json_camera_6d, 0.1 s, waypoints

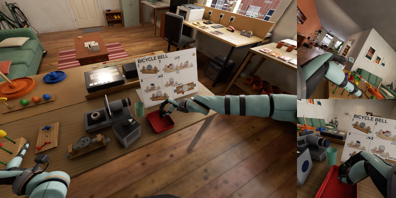R 74 66 615, -58 66 49, -27 -71 65, 22, tips 13 21 105, 18 56 105, 3 55 105. L -440 163 362, -60 -53 61, 78 -19 60, 81, tips 13 10 103, 18 -89 104, 3 -89 105. Base. Head -6 38. Camera 590, 1 -69 -72
{"right": {"position": [0.074, 0.066, 0.615], "rotation": [-0.772, -0.242, -0.588, -0.268, -0.715, 0.646], "gripper": 0.022, "thumb": [0.013, 0.021, 0.105], "index": [0.018, 0.056, 0.105], "middle": [0.003, 0.055, 0.105]}, "left": {"position": [-0.440, 0.163, 0.362], "rotation": [0.200, -0.829, -0.522, 0.776, -0.191, 0.601], "gripper": 0.081, "thumb": [0.013, 0.010, 0.103], "index": [0.018, -0.089, 0.104], "middle": [0.003, -0.089, 0.105]}, "base": [0.000, 0.000, 0.000], "head": [-0.104, 0.663]}

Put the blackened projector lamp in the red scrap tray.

{"right": {"position": [0.073, 0.066, 0.615], "rotation": [-0.772, -0.242, -0.588, -0.268, -0.715, 0.646], "gripper": 0.006, "thumb": [0.014, 0.034, 0.101], "index": [0.017, 0.048, 0.103], "middle": [0.003, 0.050, 0.104]}, "left": {"position": [-0.441, 0.163, 0.362], "rotation": [0.200, -0.829, -0.522, 0.776, -0.191, 0.601], "gripper": 0.081, "thumb": [0.013, 0.010, 0.103], "index": [0.018, -0.089, 0.104], "middle": [0.003, -0.089, 0.105]}, "base": [0.000, 0.000, 0.000], "head": [-0.097, 0.663]}
